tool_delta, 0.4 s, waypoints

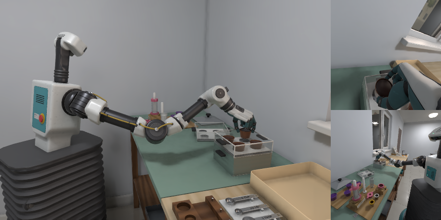R 366 373 1068, 22 95 21, 91 -12 -40, 30, tips 15 16 124, 14 77 126, 6 45 63, -10 43 56, -22 42 51. Base. Camera 521, 0 25 97, 100 1 0

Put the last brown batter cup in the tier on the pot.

R493496523500500500485t501509499i502491499m500500500r500500500l501499501 B500500500
